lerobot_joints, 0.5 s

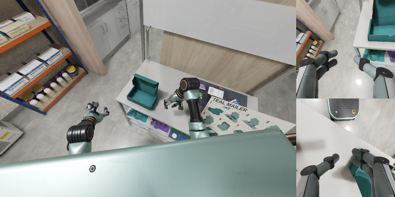R joints 1 2 112 18 -112 -83, 412 -188 155, -1 23 -97, 1 97 23, 27, tips 0 -23 145, 12 22 147, -12 22 147. L joints -33 1 138 0 -53 61, 424 243 228, 78 0 -62, -31 -87 -38, 36, tips 0 27 145, 12 -26 146, -12 -26 146. Torso joints 881. Base. Head -7 60. Camera 125 -1 804, 49 -6 -87, -12 -99 1
{"right_j1.pos": 0.9, "right_j2.pos": 2.4, "right_j3.pos": 111.9, "right_j4.pos": 17.6, "right_j5.pos": -111.8, "right_j6.pos": -82.7, "right_grip.pos": 22, "right_thumb_x.pos": 0.0, "right_thumb_y.pos": -22.6, "right_thumb_z.pos": 145.2, "right_index_x.pos": 11.5, "right_index_y.pos": 21.8, "right_index_z.pos": 146.8, "right_middle_x.pos": -11.5, "right_middle_y.pos": 21.6, "right_middle_z.pos": 146.6, "left_j1.pos": -32.8, "left_j2.pos": 0.5, "left_j3.pos": 137.7, "left_j4.pos": 0.0, "left_j5.pos": -53.1, "left_j6.pos": 60.8, "left_grip.pos": 28, "left_thumb_x.pos": 0.0, "left_thumb_y.pos": 26.9, "left_thumb_z.pos": 145.1, "left_index_x.pos": 11.5, "left_index_y.pos": -25.6, "left_index_z.pos": 146.3, "left_middle_x.pos": -11.5, "left_middle_y.pos": -26.2, "left_middle_z.pos": 146.4, "t1.pos": 880.5, "forward.pos": 0.0, "left.pos": 0.0, "turn_left.pos": 0.0, "pan.pos": -6.9, "tilt.pos": 60.3}

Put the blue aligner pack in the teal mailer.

{"right_j1.pos": 1.1, "right_j2.pos": 2.7, "right_j3.pos": 111.5, "right_j4.pos": 17.8, "right_j5.pos": -111.7, "right_j6.pos": -82.6, "right_grip.pos": 22, "right_thumb_x.pos": 0.0, "right_thumb_y.pos": -22.4, "right_thumb_z.pos": 145.2, "right_index_x.pos": 11.5, "right_index_y.pos": 21.9, "right_index_z.pos": 146.8, "right_middle_x.pos": -11.5, "right_middle_y.pos": 21.7, "right_middle_z.pos": 146.5, "left_j1.pos": -32.5, "left_j2.pos": 0.0, "left_j3.pos": 137.5, "left_j4.pos": -0.1, "left_j5.pos": -53.2, "left_j6.pos": 60.4, "left_grip.pos": 28, "left_thumb_x.pos": 0.0, "left_thumb_y.pos": 26.9, "left_thumb_z.pos": 145.0, "left_index_x.pos": 11.5, "left_index_y.pos": -25.7, "left_index_z.pos": 146.2, "left_middle_x.pos": -11.5, "left_middle_y.pos": -26.2, "left_middle_z.pos": 146.3, "t1.pos": 880.5, "forward.pos": -89.8, "left.pos": -93.6, "turn_left.pos": 10.6, "pan.pos": -7.0, "tilt.pos": 60.3}
